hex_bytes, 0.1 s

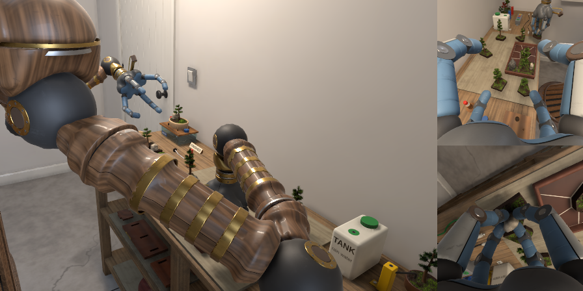R 45 574 749, 0 100 0, 58 0 82, 17, tips 0 -17 178, 21 0 179, -1 20 179, -24 0 178. L -248 352 1289, 71 34 -61, -28 -67 -69, 131, tips 0 76 179, 76 0 179, 0 -75 179, -76 0 179. Base. Camera 690, 2 38 93, 100 -6 0

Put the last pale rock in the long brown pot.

8BE84E7AA7FF800837FDC800800800800800800800800800800800800800800800800800800532800800800800800800800800800800800800800800800
